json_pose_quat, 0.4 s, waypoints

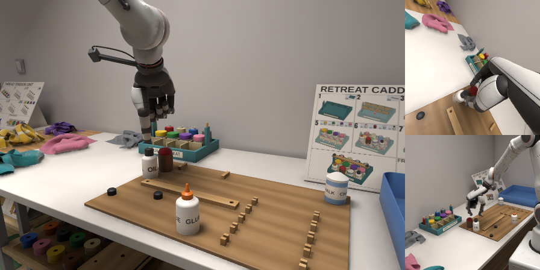R 565 -157 138, 0 0 -100, 87 50 0, 20, tips 21 37 176, 22 96 178, 9 62 105, -14 57 94, -31 55 85. Base. Camera -17 -573 298, 89 38 -23, 39 -92 -1
{"arm": {"position": [0.565, -0.157, 0.138], "rotation": [0.001, -0.500, -0.866, 0.000], "gripper": 0.020, "thumb": [0.021, 0.037, 0.176], "index": [0.022, 0.096, 0.178], "middle": [0.009, 0.062, 0.105], "ring": [-0.014, 0.057, 0.094], "little": [-0.031, 0.055, 0.085]}, "base": [0.000, 0.000, 0.000]}

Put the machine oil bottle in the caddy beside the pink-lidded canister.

{"arm": {"position": [0.565, -0.158, 0.100], "gripper": 0.021, "ring": [-0.015, 0.057, 0.094], "little": [-0.030, 0.055, 0.085]}}
